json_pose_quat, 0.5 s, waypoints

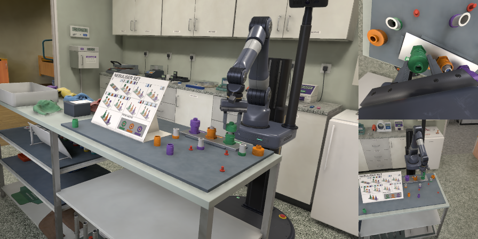R 441 60 102, -1 -1 -100, 64 -77 0, 47. Base. Camera 1493 634 421, -75 -62 -25, -65 76 6
{"arm": {"position": [0.441, 0.060, 0.102], "rotation": [0.002, 0.941, 0.339, -0.004], "gripper": 0.047}, "base": [0.000, 0.000, 0.000]}

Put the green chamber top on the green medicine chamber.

{"arm": {"position": [0.442, 0.060, 0.090], "rotation": [0.002, 0.953, 0.304, -0.005], "gripper": 0.046}}
